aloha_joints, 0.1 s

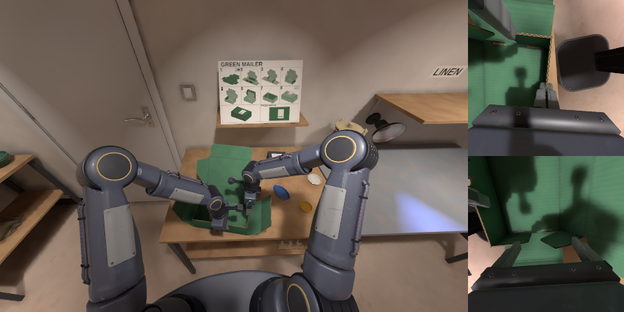R joints 5 42 20 107 -49 47 -26, 447 -137 95, 3 -1 -100, 96 -27 3, 105. L joints -10 51 21 113 -45 33 -39, 359 -18 65, -6 -20 -98, -96 28 1, 2. Torso joints 487. Base. Camera 55 -11 767, 73 -10 -68, -13 -99 0
[-0.169, 0.895, 0.372, 1.978, -0.787, 0.575, -0.688, 0.02, 0.087, 0.729, 0.348, 1.873, -0.857, 0.821, -0.446, 0.96, 0.487, 0.000, 0.000, 0.000]

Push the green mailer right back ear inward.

[-0.174, 0.902, 0.362, 1.974, -0.791, 0.564, -0.675, 0.00, 0.073, 0.735, 0.340, 1.926, -0.857, 0.797, -0.407, 0.80, 0.486, 0.000, 0.000, 0.000]
